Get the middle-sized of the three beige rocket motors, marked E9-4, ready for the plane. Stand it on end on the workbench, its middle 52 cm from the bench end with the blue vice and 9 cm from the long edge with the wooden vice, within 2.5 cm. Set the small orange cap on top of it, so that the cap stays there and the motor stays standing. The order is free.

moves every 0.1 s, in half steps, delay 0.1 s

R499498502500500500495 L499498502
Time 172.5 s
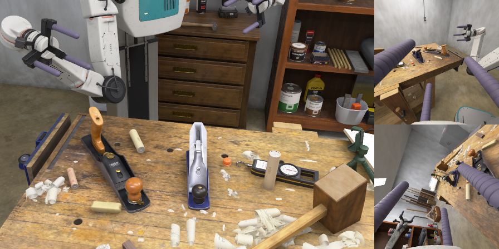C534 R429621501584507446447532421116e433685575 L551610581439508421422475558116e599587728

R500498490503504499500
R501500471506510499485
R503500451507518497500
R504500435509524497490
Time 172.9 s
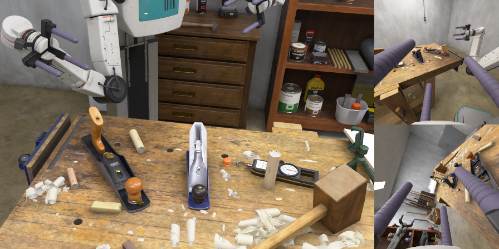C534 R430622496581508442443534425101e434684574 L551610581439508421422475558116e599587728

R506500424514526497500
R503502419514530497489 L498498503
R503502419514530497500
R504502420514530497493
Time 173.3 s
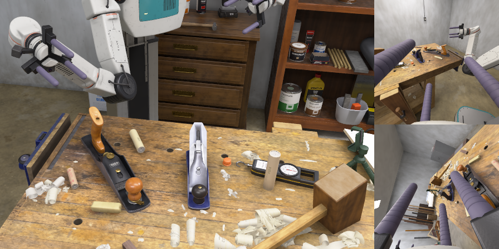C534 R431622479569513428431542441081e444680569 L550610581439508421422475558116e599587728

R502500426511528498500
R502502433511526498495
R500500447508522498500
R500500461506516499500
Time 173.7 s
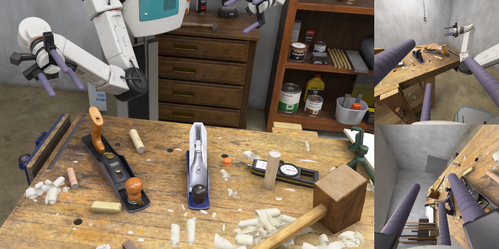C534 R432623463554519418422548459069e455673564 L551610581439508421422475558116e599587728

R499500477504510501500
hold
R497498501500502500500
hold
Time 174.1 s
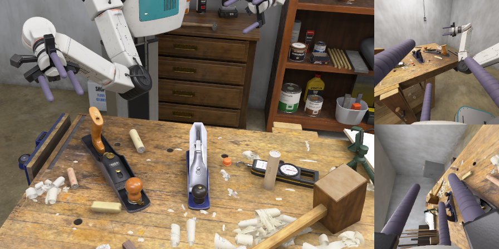C534 R433623459549521415420548465069e459670563 L550610581439508421422475558116e599587728

hold
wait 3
R496498502
hold
hold
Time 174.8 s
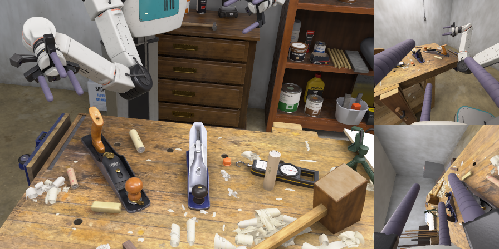C534 R432623459549521415420549466069e459670563 L551610581439508421422475558116e599587728

hold
Re518486495
Re536472491
Re541466490
Re540464488
